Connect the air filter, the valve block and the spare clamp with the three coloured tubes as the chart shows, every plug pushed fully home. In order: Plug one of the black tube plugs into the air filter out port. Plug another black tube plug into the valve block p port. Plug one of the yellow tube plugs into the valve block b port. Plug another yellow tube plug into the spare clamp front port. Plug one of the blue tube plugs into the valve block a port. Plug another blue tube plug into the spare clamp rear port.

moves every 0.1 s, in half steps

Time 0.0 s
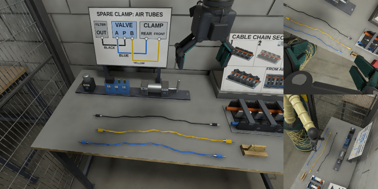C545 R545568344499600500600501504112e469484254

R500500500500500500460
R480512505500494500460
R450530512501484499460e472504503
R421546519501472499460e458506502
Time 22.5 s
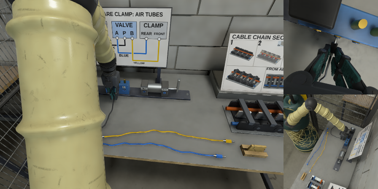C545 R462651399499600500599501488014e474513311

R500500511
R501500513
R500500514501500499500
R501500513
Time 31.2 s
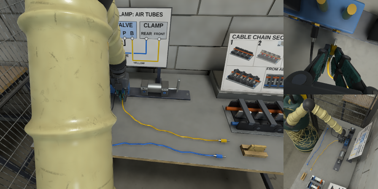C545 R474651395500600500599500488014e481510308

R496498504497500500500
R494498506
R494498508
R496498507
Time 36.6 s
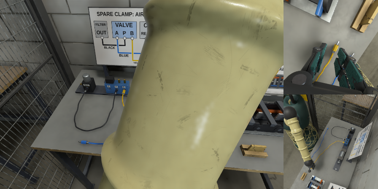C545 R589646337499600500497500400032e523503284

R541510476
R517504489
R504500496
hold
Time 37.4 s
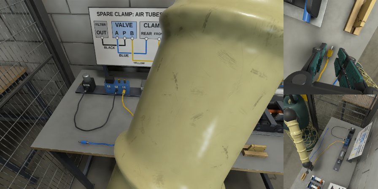C545 R590651334500600500492500400032e524504286

R453544501500506500500
R473540501
R492532500
R499522499
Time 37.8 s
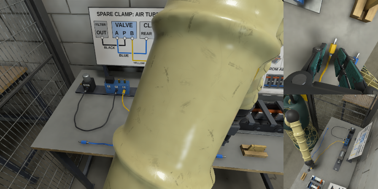C545 R583659334500600500489500401032e524507290

R499514499
R499508501
R500504500
R500502500
hold
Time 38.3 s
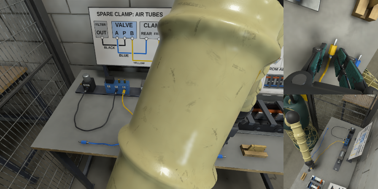C545 R583662334500600500489500401033e526508291

hold
R500502500501500499490
R500502500501500499490
R500502500500500500468
hold
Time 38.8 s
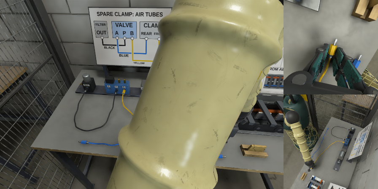C545 R583662334500600500489500401018e526508291

hold
hold
hold
hold
R494470506501496499500
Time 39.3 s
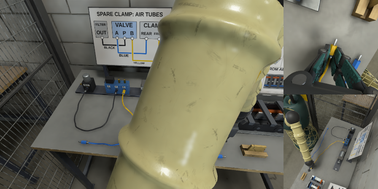C545 R583662334500600500489500401014e526508291

R487438513501490499500
R469422525499468499500
R449428539497448500500
R437454553497438500500
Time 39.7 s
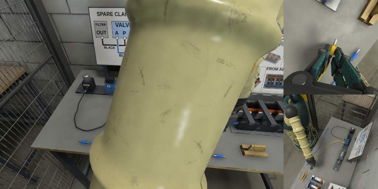C545 R577647340501600500512500401014e517501285

R429478561499436501500
R423490564501436501500
R420494564501436501500
R420496564501436501500
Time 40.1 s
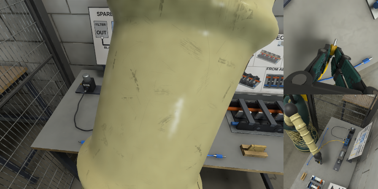C545 R561644353501600500557499418014e515500284

R421496566500436500500
R421496566500436500500
R420498564501436501500
R423502567501438501500e521518519
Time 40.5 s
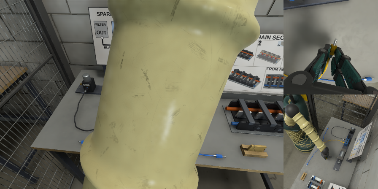C545 R544644367501600500589499454014e515501287

R431508570499440501500
R448520573499456501500
R465530570501474501500
R482532554501488501500
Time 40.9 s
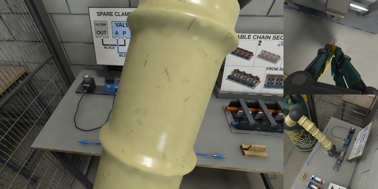C545 R533647383501600499599499487014e517508297

R495526535
R501514518503500500500
R501504504
hold
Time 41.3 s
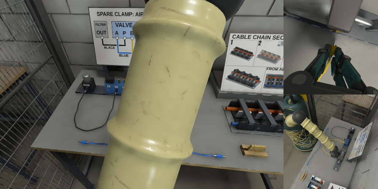C545 R532651388501600500599499489014e518512301

hold
hold
hold
R499498501
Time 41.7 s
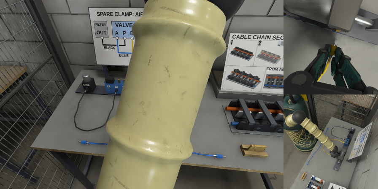C545 R532651388501600500599499489014e518512301

R496498504499500501500
R494498508
R493500510
R494500508
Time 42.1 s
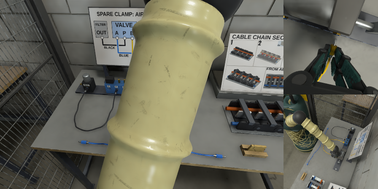C545 R531651389500600499599500489014e518512302

R497498508
R498498510
R498500510
R500500511
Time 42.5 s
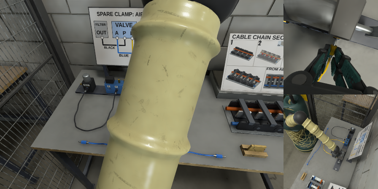C545 R531651392500600499599500489014e518513303

R500498511
R501498513
R501500513
R501500513
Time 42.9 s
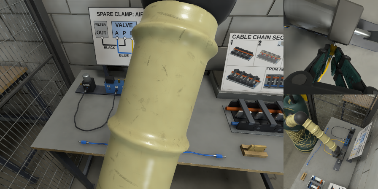C545 R531651394500600499599500489014e518514304

R501500513
R501500516
R503500517
R503502517
